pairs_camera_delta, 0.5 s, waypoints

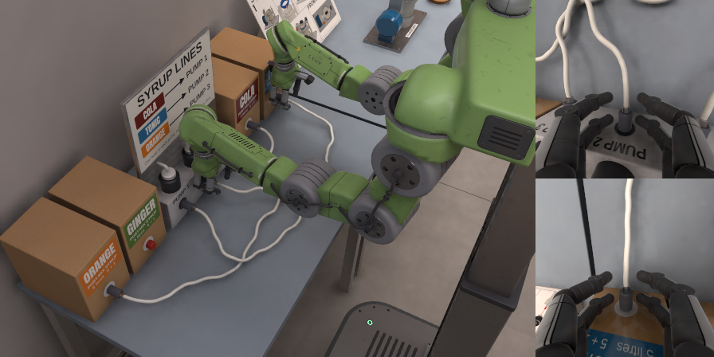R 56 -244 1773, 6 51 86, -46 78 -43, 33, tips 18 -24 146, 18 24 146, -18 24 146, -18 -24 147. L -135 6 1541, 8 50 86, -46 79 -41, 32, tips 19 24 147, 18 -24 146, -18 -24 147, -18 24 147. Base. Camera 1198, 0 -68 -74

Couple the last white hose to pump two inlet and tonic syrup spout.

R: position x=+46 y=-6 z=-49 rotation rx=+1.1 ry=-6.7 rz=+5.4 grip=+26 thumb thumb_x=+0 thumb_y=-13 thumb_z=+0 index index_x=+0 index_y=+13 index_z=+0 middle middle_x=+0 middle_y=+13 middle_z=+0 ring ring_x=+0 ring_y=-13 ring_z=+0 | L: position x=+39 y=+2 z=-56 rotation rx=+0.5 ry=-7.3 rz=+6.0 grip=+26 thumb thumb_x=+0 thumb_y=+13 thumb_z=+0 index index_x=+0 index_y=-13 index_z=+0 middle middle_x=+0 middle_y=-13 middle_z=+0 ring ring_x=+0 ring_y=+13 ring_z=+0 | base forward=+0 left=+0 turn_left=+0.0
